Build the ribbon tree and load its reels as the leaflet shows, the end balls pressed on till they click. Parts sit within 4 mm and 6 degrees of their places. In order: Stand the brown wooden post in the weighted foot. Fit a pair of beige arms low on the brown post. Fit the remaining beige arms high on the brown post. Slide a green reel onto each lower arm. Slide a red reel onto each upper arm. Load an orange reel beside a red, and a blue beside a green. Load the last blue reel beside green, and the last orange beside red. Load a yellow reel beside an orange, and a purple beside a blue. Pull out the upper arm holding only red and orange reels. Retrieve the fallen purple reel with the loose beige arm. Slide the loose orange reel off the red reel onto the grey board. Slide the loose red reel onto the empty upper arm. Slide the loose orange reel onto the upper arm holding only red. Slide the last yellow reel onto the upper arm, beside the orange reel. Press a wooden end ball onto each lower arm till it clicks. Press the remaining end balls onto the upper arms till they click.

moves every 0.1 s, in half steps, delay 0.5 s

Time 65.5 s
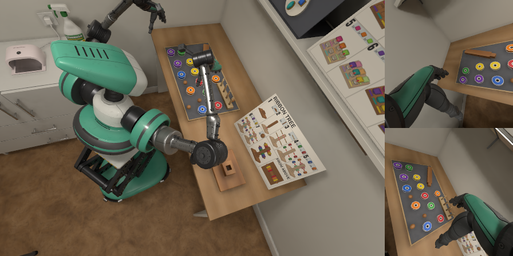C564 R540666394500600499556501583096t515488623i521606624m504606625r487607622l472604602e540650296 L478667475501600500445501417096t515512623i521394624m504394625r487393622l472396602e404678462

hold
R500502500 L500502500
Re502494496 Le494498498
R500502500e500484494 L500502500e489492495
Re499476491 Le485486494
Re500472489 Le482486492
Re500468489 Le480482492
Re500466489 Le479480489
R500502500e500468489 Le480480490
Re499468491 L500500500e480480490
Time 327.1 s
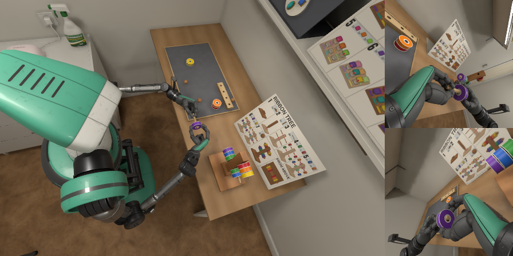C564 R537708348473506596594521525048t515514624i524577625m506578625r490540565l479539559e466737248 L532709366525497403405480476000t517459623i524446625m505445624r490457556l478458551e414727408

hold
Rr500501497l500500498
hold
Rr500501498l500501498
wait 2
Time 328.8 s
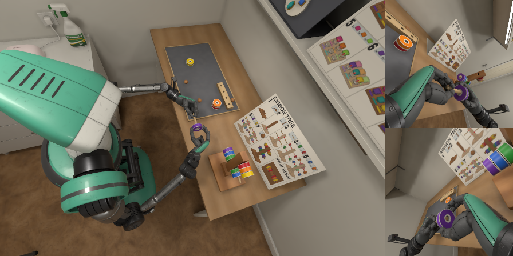C564 R538709345473506596594521525047t515515624i524576625m506577625r490543556l478542551e466737246 L532709366525497403405480476000t517459623i524446625m505445624r490457556l478458551e414727408

R502500490
R502498490
R502498490
R504498491
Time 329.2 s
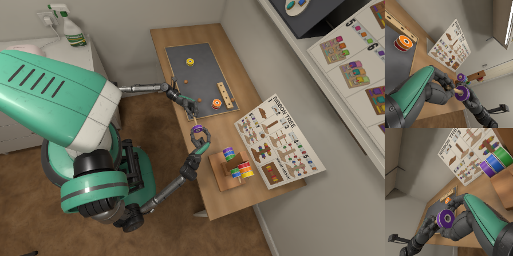C564 R538708343473506596594521525047t515515624i524576625m506577625r490543556l478542551e466737245 L532709366525497403405480476000t517459623i524446625m505445624r490457556l478458551e414727408

R504498491
R502500490
R502500490
R501498492
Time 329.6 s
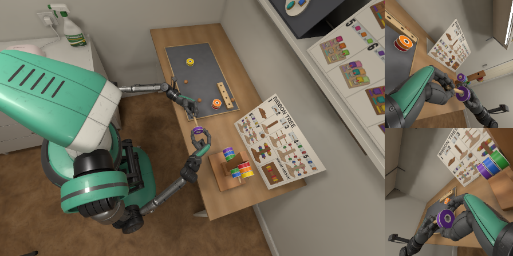C564 R539708341473506596594521525047t515515624i524576625m506577625r490543556l478542551e466737243 L532709366525497403405480476000t517459623i524446625m505445624r490457556l478458551e414727408

hold
hold
hold
hold
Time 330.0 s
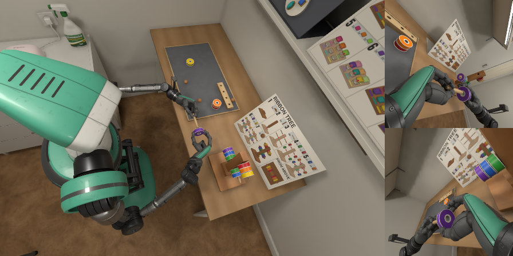C564 R540708339473506596594521525047t515515624i524576625m506577625r490543556l478542551e466736242 L532709366525496403405480476000t517459623i524446625m505445624r490457556l478458551e414727408

R500500500
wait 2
R489500491
R476500479502500501500
R463502465
R450502453503498499500e440498466
R441502445504498500500
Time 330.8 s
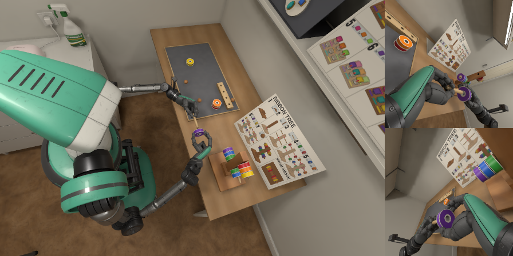C564 R540708338473506596594521525047t515515624i524576625m506577625r490543556l478542551e466736241 L532709366525496403405480476000t517459623i524446625m505445624r490457556l478458551e414727408

R436504441
R441504445504498502500
R448502452504496500500
R463502465
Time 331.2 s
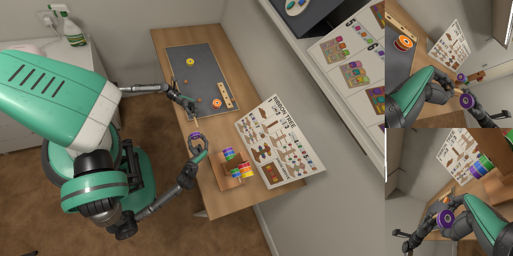C564 R534708333473505596594521525047t515515624i524576625m506577625r490543556l478542551e461736237 L532709366525496403405480476000t517459623i524446625m505445624r490457556l478458551e414727408

R475502477
R488500488
hold
Rt502513498
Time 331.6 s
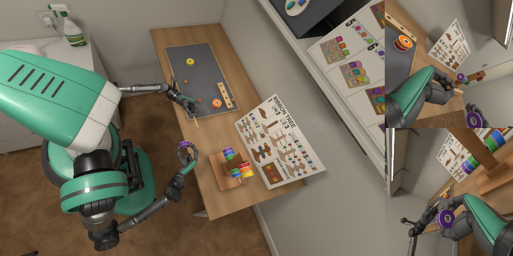C564 R521709320472503596594521526047t515515624i524576625m506577625r490543556l478542551e444733228 L532709366525496403405480476000t517459623i524446625m505445624r490457556l478458551e414727408

hold
hold
B502501500
B508503500
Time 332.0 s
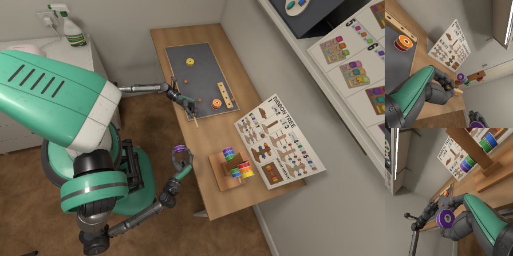C564 R516709316471502596594520528047t515515624i524576625m506577625r490543556l478542551e436730225 L532709366525496403405480476000t517459623i524446625m505445624r490457556l478458551e414727408

B516507500
B524512500
B531516499
B536518499
